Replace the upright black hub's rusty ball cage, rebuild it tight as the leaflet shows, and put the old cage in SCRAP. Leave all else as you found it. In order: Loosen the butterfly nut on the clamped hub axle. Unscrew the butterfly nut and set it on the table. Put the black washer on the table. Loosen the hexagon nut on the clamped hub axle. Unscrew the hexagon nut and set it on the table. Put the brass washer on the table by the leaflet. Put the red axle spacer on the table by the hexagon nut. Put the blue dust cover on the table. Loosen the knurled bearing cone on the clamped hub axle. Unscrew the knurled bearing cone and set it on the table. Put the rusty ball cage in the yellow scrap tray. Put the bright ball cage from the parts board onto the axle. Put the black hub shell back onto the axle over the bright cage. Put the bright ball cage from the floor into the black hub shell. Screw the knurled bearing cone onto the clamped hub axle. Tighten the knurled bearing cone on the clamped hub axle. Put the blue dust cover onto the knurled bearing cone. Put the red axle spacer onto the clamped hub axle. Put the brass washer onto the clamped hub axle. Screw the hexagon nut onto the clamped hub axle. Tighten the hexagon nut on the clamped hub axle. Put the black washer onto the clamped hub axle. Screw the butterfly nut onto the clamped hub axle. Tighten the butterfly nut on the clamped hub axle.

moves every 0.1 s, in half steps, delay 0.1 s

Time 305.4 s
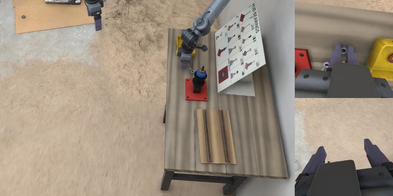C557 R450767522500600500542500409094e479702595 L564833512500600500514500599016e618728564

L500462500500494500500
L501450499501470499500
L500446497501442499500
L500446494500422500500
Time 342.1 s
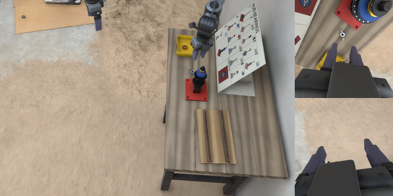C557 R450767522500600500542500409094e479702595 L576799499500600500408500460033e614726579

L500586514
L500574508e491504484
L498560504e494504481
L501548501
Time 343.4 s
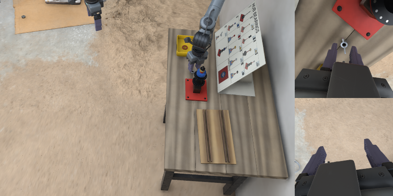C557 R450767522500600500542500409094e479702595 L575827502500600500409500459033e609728573

L500532500
L500524500
L500516500500502500500
L500508500
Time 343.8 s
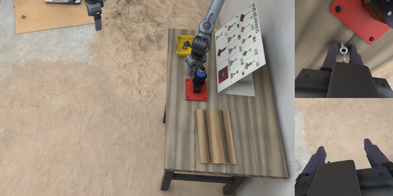C557 R450767522500600500542500409094e479702595 L575832502500600500409500459033e608728571

hold
hold
L500500500500500500468
hold
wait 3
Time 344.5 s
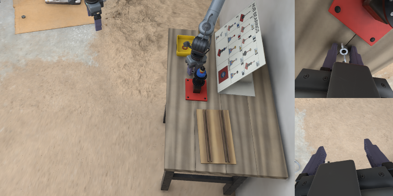C557 R450767522500600500542500409094e479702595 L575833502500600500409500459030e608728570

hold
hold
hold
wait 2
L500480500
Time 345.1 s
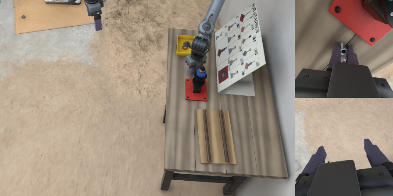C557 R450767522500600500542500409094e479702595 L575833502500600500409500459017e608728570

L500460500500494500500
L500442500500466500500
L499428496500436500500
L500426494501418499500
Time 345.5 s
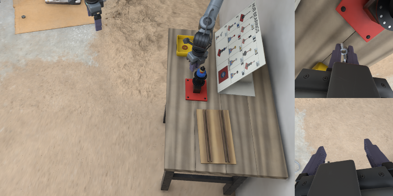C557 R450767522500600500542500409094e479702595 L575823502500600500417500444017e608727575

L502432493501410499500
L500436492500408500500
L500440489500408500500
L500442486501408499500
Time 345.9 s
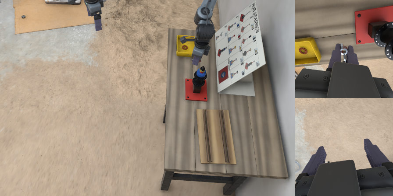C557 R450767522500600500542500409094e479702595 L575808500499600500471500404017e603726580

L501444483501408499500
L502444482500408497500
L502446479500408497500e547510445
L502450473501410499500e552508432
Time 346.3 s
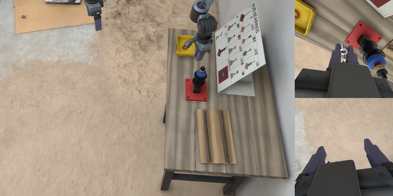C557 R450767522500600500542500409094e479702595 L575795496500600500540500408017e605727574

L504452469501410501500e552504427
L503454462500408500500e546500432
L504460455501408499500e535496437
L505468446500408500500e512496440
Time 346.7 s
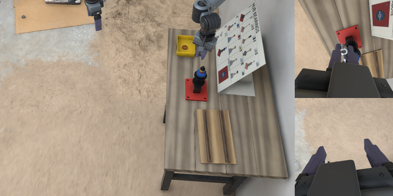C557 R450767522500600500542500409094e479702595 L576784488500600500593500462017e618728556

L505476441500412500500e498496439
L505486444500424500500e486496453
L504496452500440500500e480498467
L502504470500460500500e479500481
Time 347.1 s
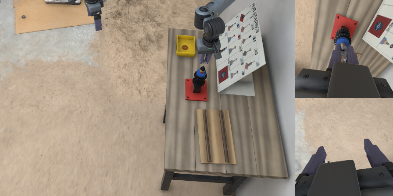C557 R450767521500600500542500409094e479702595 L577781477500600500599500514017e617727547

L501506483499476499500
L500504494
L500502497500498500500
hold
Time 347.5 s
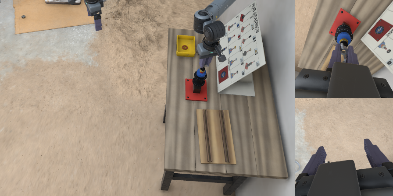C557 R450767522500600500542500409094e479702595 L578782474500600500596500529017e614727544

L500500500
L500500500500500500500
hold
L500500500
L500506500
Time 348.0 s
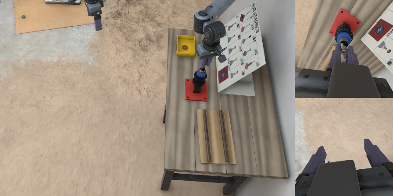C557 R450767522500600500542500409094e479702595 L578782473500600500595500530017e613727544

L501512501
L500514500
L500514500
L500514500
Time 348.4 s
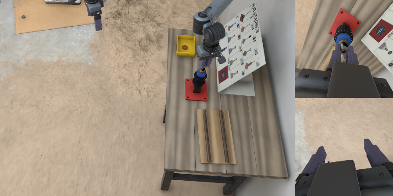C557 R450767522500600500542500409094e479702595 L578784474500600500595500530017e611728546

L500512500
L500506500
L500502500
hold
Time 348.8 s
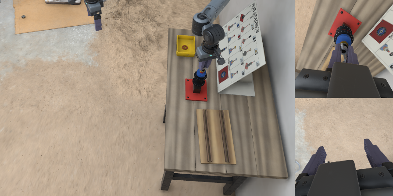C557 R450767522500600500542500409094e479702595 L578786474500600500595500530017e607728547

hold
L500500500500546500500
L500500500500592500500
L500500500500608500500
L500500500500610500500
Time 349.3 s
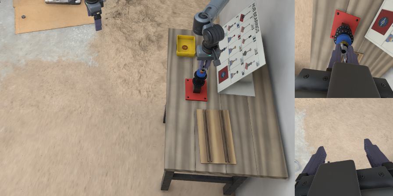C557 R450767522500600500542500409094e479702595 L578786474500600500599500486017e608729551

L500500500500610500500
L500500500500610500500
L500500500501610501500
L500500500501610501500
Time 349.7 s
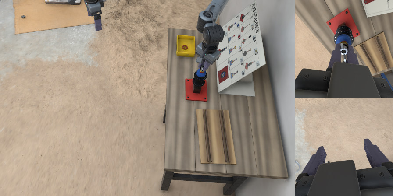C557 R450767522500600500542500409094e479702595 L578786474500600500556500417017e607729555

L501500499500608500500
L501500499500608500500
L501500499500610500500
L501500499500610500500
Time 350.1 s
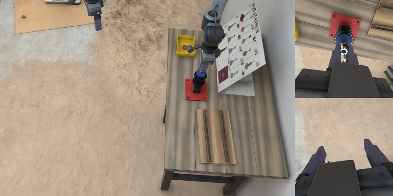C557 R450767522500600500542500409094e479702595 L577786474500600500487500401017e607729558

L501500499501608501500
L501500499501608501500
L501500499500610500500
L501500499500610500500
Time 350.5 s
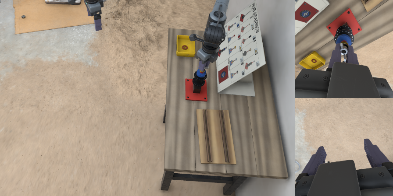C557 R450767522500600500542500409094e479702595 L578786474500600500412500452017e605729560

L501500499500608500500
L501500499500608500500
L501500499500610500500
L500500500500610500500
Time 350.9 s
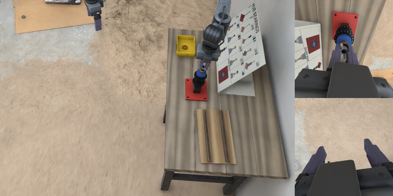C557 R450767522500600500542500409094e479702595 L578787474500600500403500523017e603729559

L500500500500610500500e481498482
L500500500501610501500
L500500500501608501500
L500500500500608500500
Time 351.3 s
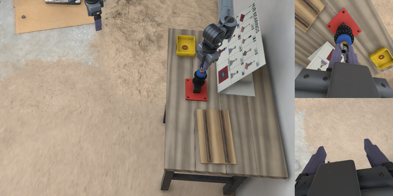C557 R450767521500600500542500409094e479702595 L578787474500600500452500588017e600729556

L500500500500610500500
L500500500500610500500
L500500500500610500500e492498488
L500500500500610500500e497498497
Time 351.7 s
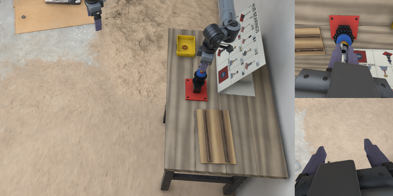C557 R450767522500600500542500409094e479702595 L578787474500600500533500595017e597728552

L500500500500608500500e499500499
L500500500500608500500e499500501
L500500500500610500500e499500501
L500500500500610500500e499498501
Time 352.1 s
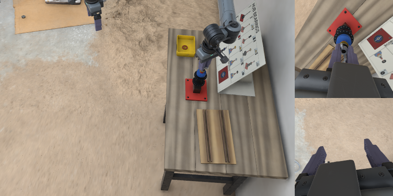C557 R450767522500600500542500409094e479702595 L578787473500600500595500531017e597728551

L500498500500610500500e500498503
L500498500500610500500e497498500
L500498500500610500500e493498496
L500498500500604500500e492498494
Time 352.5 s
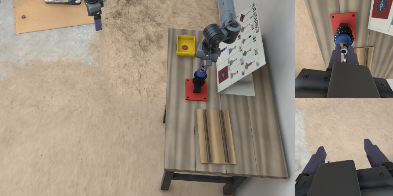C557 R450767522500600500542500409094e479702595 L578787473500600500591500459017e597728551

L500498500500564500500
L500498500500522500500
hold
hold
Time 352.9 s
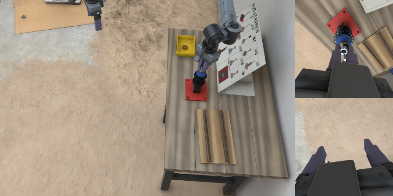C557 R450767522500600500542500409094e479702595 L578787474500600500561500421017e596728550

L500498500500500500540
hold
hold
hold
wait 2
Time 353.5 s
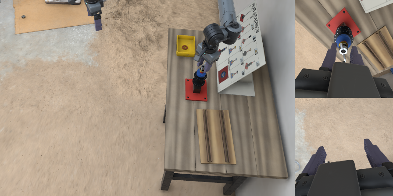C557 R450767522500600500542500409094e479702595 L578786473500600500561500421042e596728550

hold
hold
L500500500500476500500
L500500500500432500500
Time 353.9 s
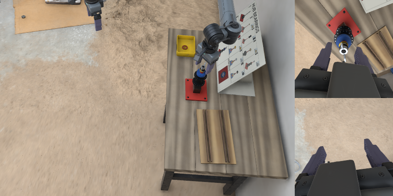C557 R450767522500600500542500409094e479702595 L577786473500600500563500422057e596728550

L501502501500400500500
L501502501500390500500
L500500500500390500500
L499498499500390500500
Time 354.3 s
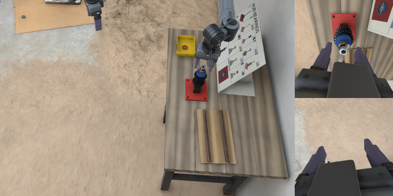C557 R450767522500600500542500409094e479702595 L578787474500600500599500485057e598729554

L500500500500392500500
L500500500500392500500
L500500500499390499500
L500500500499390499500
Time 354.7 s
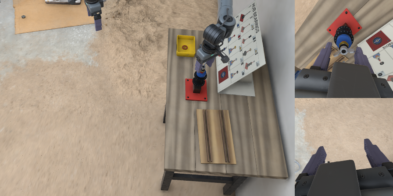C557 R450767522500600500542500409094e479702595 L577786473500600500578500563057e601729558

L501500499500390500500
L500500500500390500500
L500500500500390500500
L500500500500390500500
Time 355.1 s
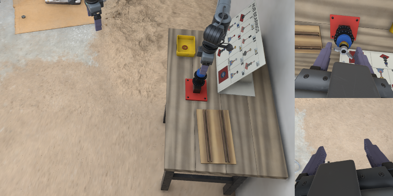C557 R450767522500600500542500409094e479702595 L578787474500600500505500600057e603729560

L500500500500390500500
L500500500501392499500
L500500500501392499500
L500498500499390499500
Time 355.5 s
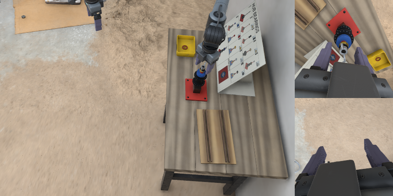C557 R450767522500600500542500409094e479702595 L578787474500600501429499571057e605729560

L501500501500390500500
L500500500500390500500
L499500499500390500500
L501500499500390500500e505498473
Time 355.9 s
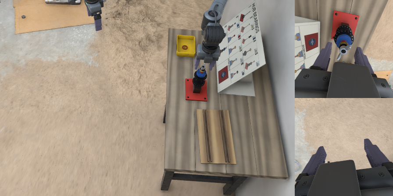C557 R450767522500600500542500409094e479702595 L577786474500600500400500495057e607729558

L500500500501390499500
L499498499501390499500
L500500500500390500500
L501502501500392500500
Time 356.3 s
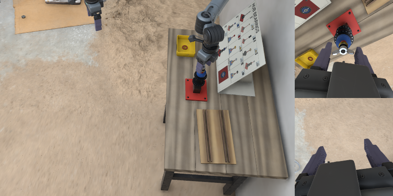C557 R450767522500600500542500409094e479702595 L578786473500600500437500422057e607729552

L500500500500390500500e501496480
L500498500501390499500e502498487
L500500500501390499500e502498496
L500500500500390500500e500500500
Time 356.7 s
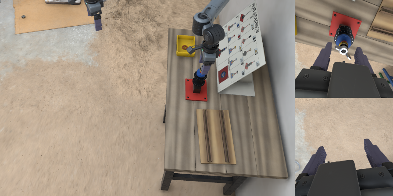C557 R450767522500600500542500409094e479702595 L578786474500600501516501401057e607728548

L500500500500416500500e500500503
L500500500500458500500
hold
hold
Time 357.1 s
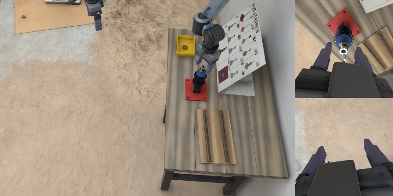C557 R450767522500600500542500409094e479702595 L578786474500600500561501421057e607728548

L500500500500502500460
L500500500500502500460
L500500500500500500460
hold
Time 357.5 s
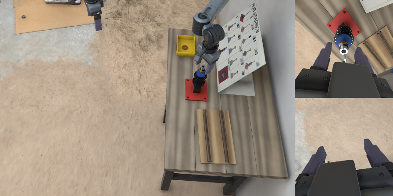C557 R450767522500600500542500409094e479702595 L577786474500600500561501421046e607728548

L501500499500500500460
L500500500500500500469
L500500500
hold
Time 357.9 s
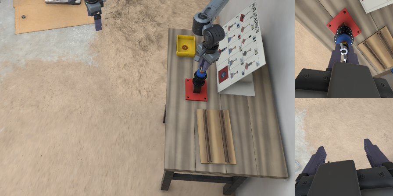C557 R450767522500600500542500409094e479702595 L578786474500600500561501421018e607728548

hold
hold
L500500500500526500500
L500500500500570500500
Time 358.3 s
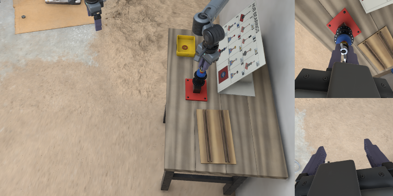C557 R450767522500600500542500409094e479702595 L578786474500600500555501416017e607728549

L500500500500600500500
L500500500500608500500
L500500500500610500500
L500500500500610500500
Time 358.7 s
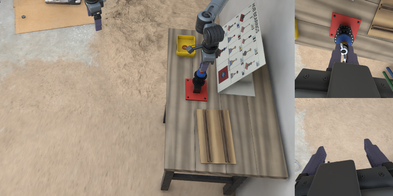C557 R450767522500600500542500409094e479702595 L578787474500600501489501401017e607729553

L500500500500610500500
L500500500500610500500
L500500500500610500500
L500500500501610501500
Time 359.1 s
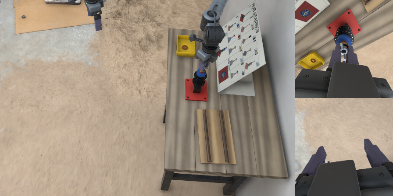C557 R450767522500600500542500409094e479702595 L578787474500600500419501442017e607729557

L500500500501610501500
L500500500500610500500
L500500500499608501500
L500500500499610501500
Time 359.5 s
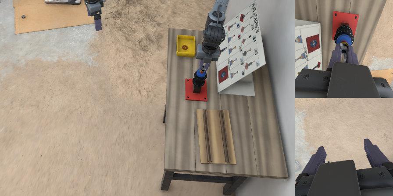C557 R450767522500600500542500409094e479702595 L578787474500600500402500522017e606729559

L500500500500610500500
L500500500500610500500
L500500500500610500500
L500500500500610500500
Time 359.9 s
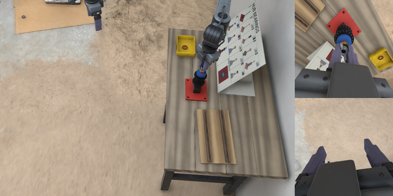C557 R450767522500600500542500409094e479702595 L578787474500600500451500587017e604729560

L500500500500610500500
L500500500500610500500
L500500500500610500500
L500500500500610500500
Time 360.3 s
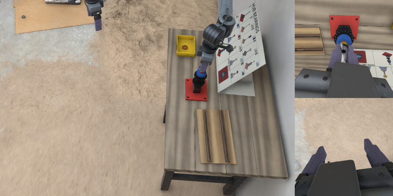C557 R450767522500600500542500409094e479702595 L578787474500600500532500595017e602729558

L500500500500610500500
L500500500500610500500
L500500500500610500500
L500500500500610500500
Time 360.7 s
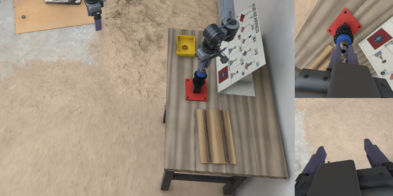C557 R450767522500600500542500409094e479702595 L578787474500600500592500540017e599728554

L500500500500610500500e491498487
L500500500500608500500e497500497
L500500500500610500500e497500500
L500500500500610500500e496500496
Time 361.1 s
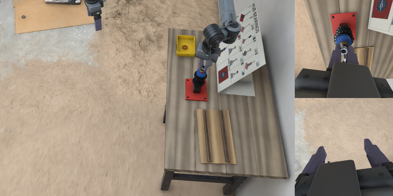C557 R450767522500600500542500409094e479702595 L578787474500600500591500459017e597728551

L500500500500586500500
L500500500500542500500
hold
hold
